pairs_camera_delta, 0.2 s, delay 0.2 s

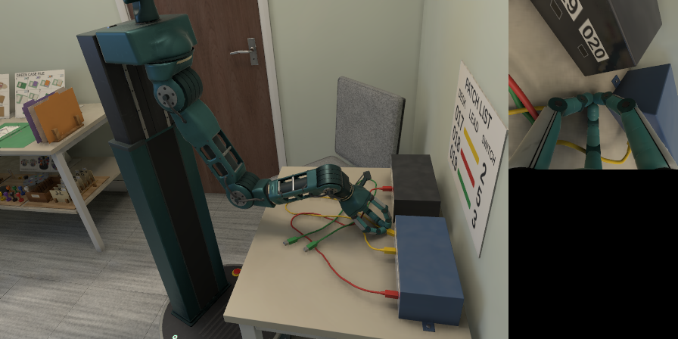R 371 160 1062, 76 63 11, 1 17 -99, 3, tips 0 -9 152, 7 4 153, -11 6 151. Base. Camera 744, -14 -85 -50

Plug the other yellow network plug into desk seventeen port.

position x=+0 y=+0 z=+0 grip=+25 thumb thumb_x=+0 thumb_y=-15 thumb_z=+0 index index_x=+11 index_y=+7 index_z=+0 middle middle_x=-7 middle_y=+4 middle_z=+2 | base forward=+0 left=+0 turn_left=+0.0
